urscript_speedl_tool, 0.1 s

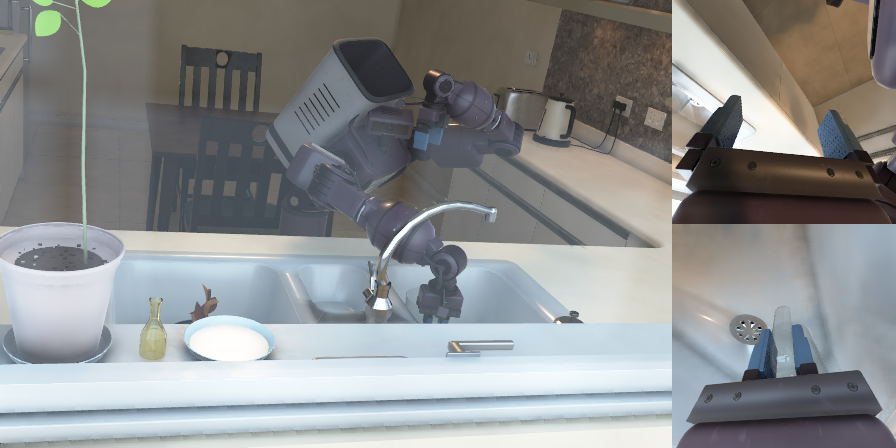R 347 812 1568, -1 100 0, -100 -1 -6, 22. L 343 508 2147, 0 100 0, 50 0 87, 94. Camera 919, 5 35 94, 99 -14 0

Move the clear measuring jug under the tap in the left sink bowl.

speedl(in_tool([0.000, 0.000, -0.034, -0.01, 0.01, 0.04]), a=5) # right
rq_move(255) # right
speedl(in_tool([0.000, 0.000, 0.000, 0.00, 0.00, 0.00]), a=5) # left
rq_move(0) # left
